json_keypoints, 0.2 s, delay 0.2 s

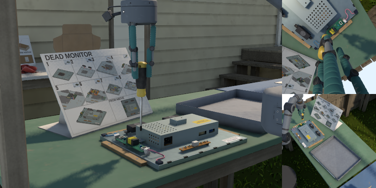R 538 190 227, 0 -1 -100, -100 1 0, 37. Base. Camera -251 756 362, 79 -57 -20, -59 -81 0
{"arm": {"points": [537.8, 190.7, 347.2, 566.4, 189.8, 227.1, 509.0, 190.4, 227.2]}, "base": [0.0, 0.0, 0.000]}

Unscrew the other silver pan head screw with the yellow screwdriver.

{"arm": {"points": [537.4, 188.9, 328.1, 561.8, 189.0, 208.1, 513.5, 189.6, 208.0]}}
